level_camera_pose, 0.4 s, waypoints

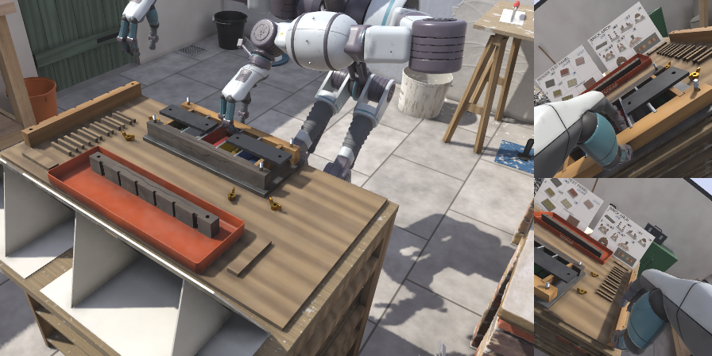R -359 562 1403, 0 100 -1, -58 -1 -81, 49, tips 21 23 153, 30 93 155, 6 93 155. L -58 680 1162, 0 100 -3, 58 2 81, 24, tips 22 -37 153, 30 -81 154, 6 -82 155. Base. Camera 1571, 3 60 80, 100 -4 0
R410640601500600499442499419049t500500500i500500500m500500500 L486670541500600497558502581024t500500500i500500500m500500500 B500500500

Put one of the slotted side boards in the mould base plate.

R410640601499600500443500418049i500499500m500499500 L486670541500600497558502581038t500508501i500491500m500492500
